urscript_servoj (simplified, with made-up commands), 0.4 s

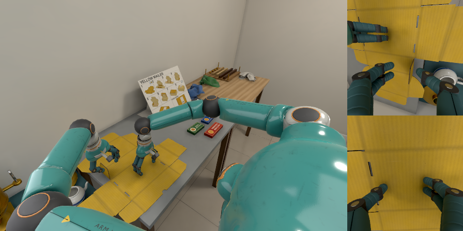R joints 92 30 -77 69 83 -79 -32, 551 -39 19, 0 1 -100, -1 100 1, 75, tips 0 -46 146, 12 46 147, -12 46 147. L joints 95 46 -75 69 97 -70 -48, 619 107 107, 10 -27 -96, 0 96 -27, 46, tips 0 32 146, 12 -31 146, -12 -31 146. Torso joints 447. Base. Camera 91 332 679, 53 -65 -54, -77 -64 2
right: servoj([1.6060, 0.5256, -1.3479, 1.2014, 1.4415, -1.3821, -0.5671])
right: rq_move(104)
right: set_thumb([0.000, -0.046, 0.146])
right: set_index([0.012, 0.046, 0.147])
right: set_middle([-0.012, 0.046, 0.147])
left: servoj([1.6629, 0.8034, -1.3014, 1.2024, 1.6967, -1.2208, -0.8302])
left: rq_move(163)
left: set_thumb([0.000, 0.032, 0.146])
left: set_index([0.012, -0.031, 0.146])
left: set_middle([-0.012, -0.031, 0.146])
set_torso([0.447])
set_base([0.000, 0.000, 0.0000])

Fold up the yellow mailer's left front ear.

right: servoj([1.6030, 0.5085, -1.3621, 1.1808, 1.4304, -1.3810, -0.5638])
right: rq_move(86)
right: set_thumb([0.000, -0.049, 0.146])
right: set_index([0.012, 0.052, 0.148])
right: set_middle([-0.012, 0.051, 0.147])
left: servoj([1.5574, 1.0740, -1.2852, 1.5927, 1.7581, -1.1227, -0.7596])
left: rq_move(162)
set_torso([0.446])
set_base([0.000, 0.000, 0.0002])
